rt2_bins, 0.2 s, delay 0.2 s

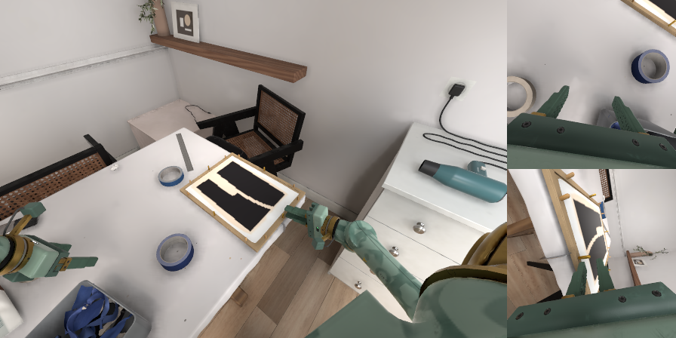R 431 -332 790, 87 42 -27, 25 9 96, 20. L 537 233 868, 28 -31 -91, -76 -65 -1, 80. Base. Head -29 44. Camera 144 -39 1364, 63 -35 -69, -48 -88 0

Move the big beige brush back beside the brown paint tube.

0 128 128 128 128 128 128 210 128 128 128 128 128 128 70 128 128 128 128 128
